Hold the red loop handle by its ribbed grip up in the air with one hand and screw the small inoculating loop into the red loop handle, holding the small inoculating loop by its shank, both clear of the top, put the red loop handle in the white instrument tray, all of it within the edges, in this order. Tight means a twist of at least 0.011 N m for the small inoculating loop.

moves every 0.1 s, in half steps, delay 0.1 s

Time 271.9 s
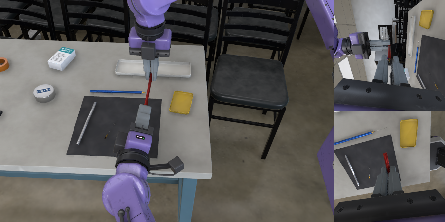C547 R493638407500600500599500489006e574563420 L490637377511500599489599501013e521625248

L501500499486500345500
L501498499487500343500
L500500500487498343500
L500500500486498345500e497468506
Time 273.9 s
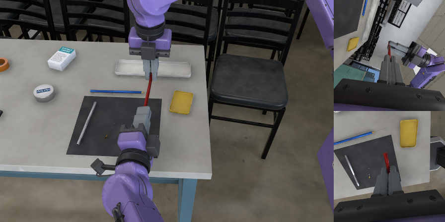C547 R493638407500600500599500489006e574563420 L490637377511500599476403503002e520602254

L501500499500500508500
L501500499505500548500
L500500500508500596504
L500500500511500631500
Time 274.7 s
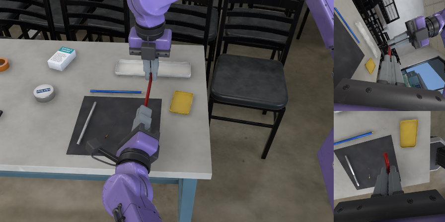C547 R493638407500600500599500489006e574563420 L490637377511500599565424493002e519606252

L501500499514500652500
L501500499513500654500
L500500500513500654500
R500500500 L500500500513500654500
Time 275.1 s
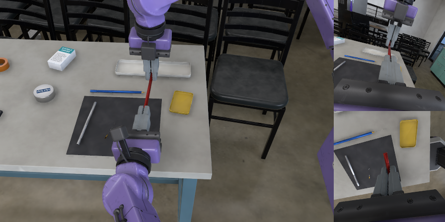C547 R493638407500600500599500489006e574563420 L490637377510500599599502490002e519611250

L500500500513500651500
L500500500513502651500
L500500500514502652500
L500500500514502652500
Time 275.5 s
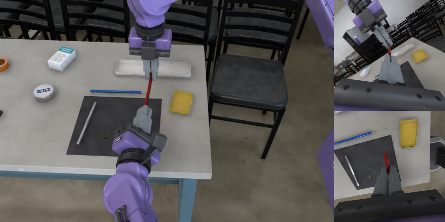C547 R493638407500600500599500489006e574563420 L490637377511501599563578493002e520617248

L500500500514500652500
L500500500514500652500
L500500500514500652500
L500500500514500652500
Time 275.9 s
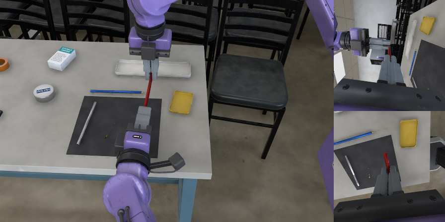C547 R493638407500600500599500489006e574563420 L490637377511500599480598502002e521623248

L499500499514500652500
L499498499514500652500
L500498500514500652500e514548505
L500500500514500652500
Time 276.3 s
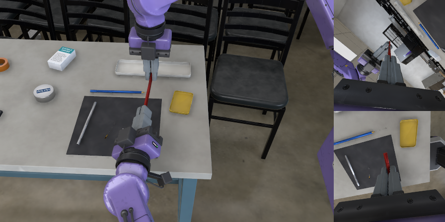C547 R493638407500600500599500489006e574563420 L490637377511500599413548510002e522630248

L500500500514500652500
L500500500514500652500
L500500500514500652500
L500500500514500652500
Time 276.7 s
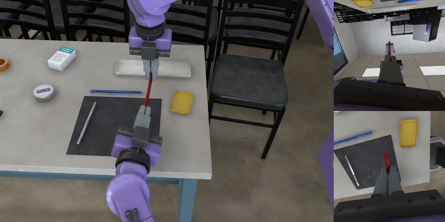C547 R493638407500600500599500489006e574563420 L490637377511501599408463511002e525638249

L500500500515500651500
L500500500515500651500e524546519
L500500500514500647500
L500500500512498624500
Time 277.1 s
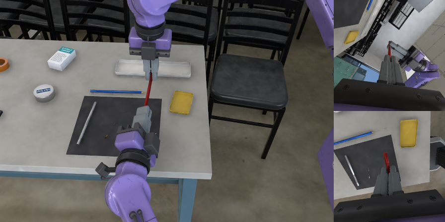C547 R493638407500600500599500489006e574563420 L490637377511500599469405504002e528644251

L500500500508498596500
L500500500506500565500
L500498500504500541500
L500500500501500523500
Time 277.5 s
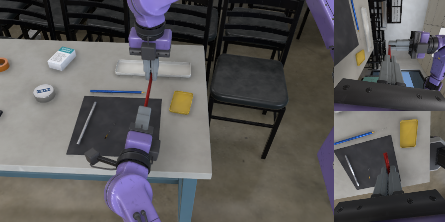C547 R493638407500600500599500489006e574563420 L490637377510500599522403498002e530649253

hold
hold
hold
L501500499502500504500e506508505
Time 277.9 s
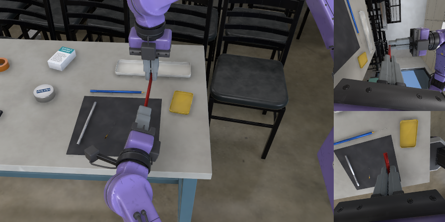C547 R493638407500600500599500489006e574563420 L490637377510501599529404498002e531649253

L500500500502500510500
L500500500502500513500
L500500500501500514500
L500500500501500514500
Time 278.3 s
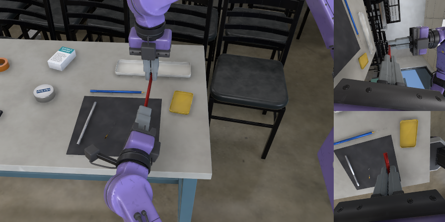C547 R493638407500600500599500489006e574563420 L490637377510500599534406497002e532650254

L500500500501500514516
L501498499502500513500
L501498499502500513500
hold
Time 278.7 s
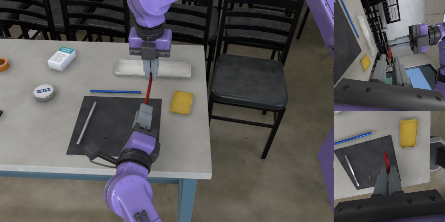C547 R493638407500600500599500489006e574563420 L490637377510500599541409496018e532651254

L500500500
hold
hold
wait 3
R502500513 L500500492500500500532
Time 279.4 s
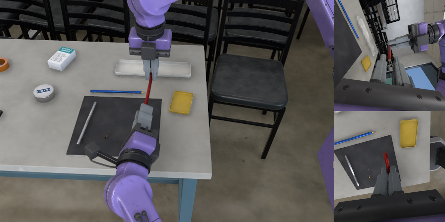C547 R493638407500600500599500489006e574563420 L490637377510500599543410496018e532651255

R503500530 L499500480
R506502559500506500500 L498500458
R512504586500516500500e521518530 L495498439
R519514605500546500500e527518530 L494498425
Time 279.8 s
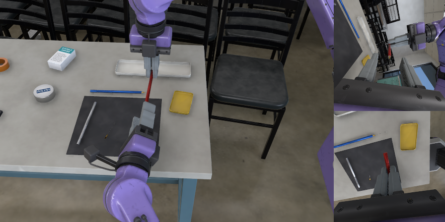C547 R494638411500600500599500489006e575564421 L490637374510500599543410496050e532652252

R528526616500576500500e528512525 L493498418
R533538616500598500500e527506518 L494500417
R540546614501606499500e522502514 L494500420
R543550611501608499500e519504512 L495500437
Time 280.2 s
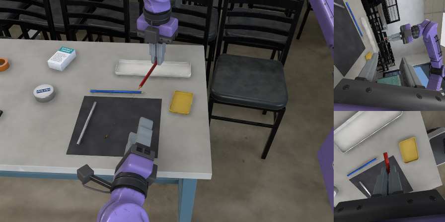C547 R498642429500600499589500455006e579566426 L488637361510500600543410496050e534653242

R543554611501610499500e512506511 L496500453
R541558607503610500500e503508508 L499498475
R537568600503608500500
R528582576503598500500
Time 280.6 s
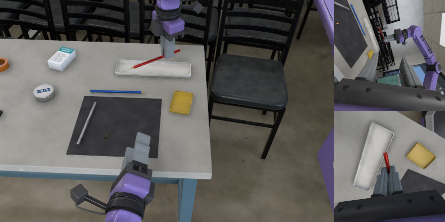C547 R505651447500600499546499411006e581567428 L487637352510500599543410496050e536653235

R520590550500584500500
R510582525501556501500
R505562510
R501536501
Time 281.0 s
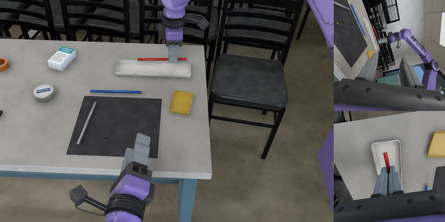C547 R509665457500600500497500400006e577570428 L487637352510500599543410496050e536653235

R503516500500502500500
hold
L500500500
hold
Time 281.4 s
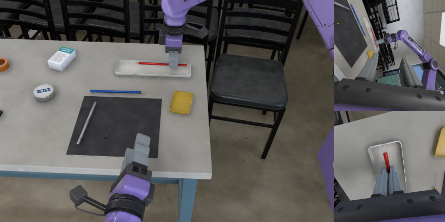C547 R509669457500600500493500400006e576572429 L487637352510500599543410496050e536653235

hold
R497508500
R496516502500498500500
R496520502
R496520502
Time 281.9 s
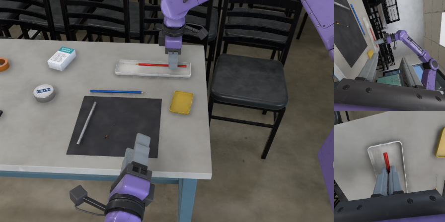C547 R509671457500600500493500400006e575573429 L487637352510500599543410496050e536653235

R499518501
R500514500
hold
hold
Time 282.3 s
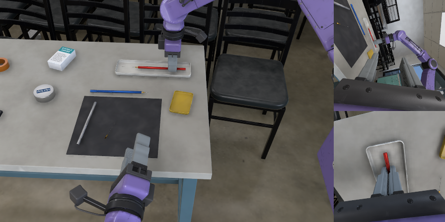C547 R509674458500600500494500400006e574574429 L487637352510500599543410496050e536653235

hold
hold
R500500500500500500516
hold
hold
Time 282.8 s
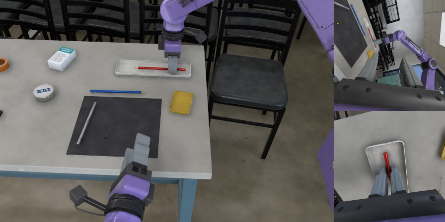C547 R509674458500600500494500400022e574574429 L487637352510500599543410496050e536653235

hold
R501494499
R501484499
R503464497
R505440494e527474497
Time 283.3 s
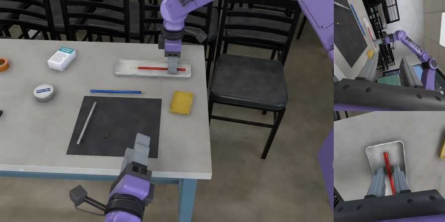C547 R509673458500600500494500400022e574574429 L487637352510500599543410496050e536653235

R513420488e539460492
R523410480
R530408476500500500528
R534410471
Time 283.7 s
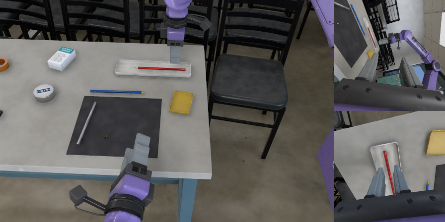C547 R511660456500600500494500400022e580568428 L487637352510500599543410495050e536653235

R531422474
R526442480
R516464488
hold
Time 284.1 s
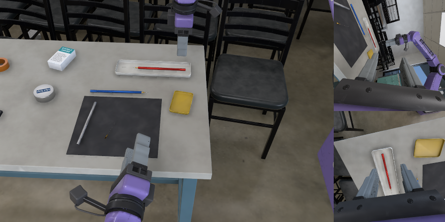C547 R516648452499600500494500400050e587560424 L487637352510500599543410495050e536653235

hold
R501498499
hold
hold
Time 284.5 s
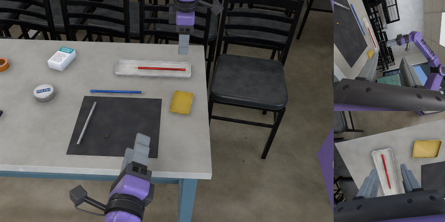C547 R516647451500600500494500400050e589559423 L487637352510500599543410496050e536653235

hold
hold
hold
hold
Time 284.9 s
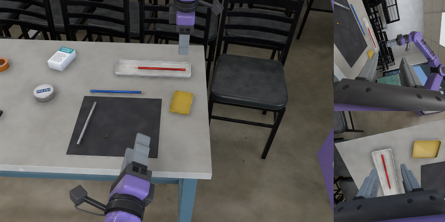C547 R516647451500600500494500400050e589559423 L487637352510500599543410496050e536653235

hold
hold
hold
hold
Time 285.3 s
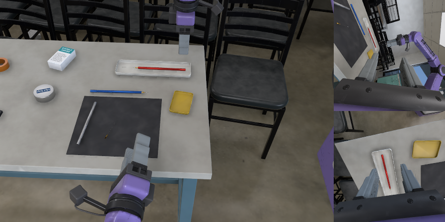C547 R516647451500600500494500400050e589559423 L487637352510500599543410496050e536653235

done
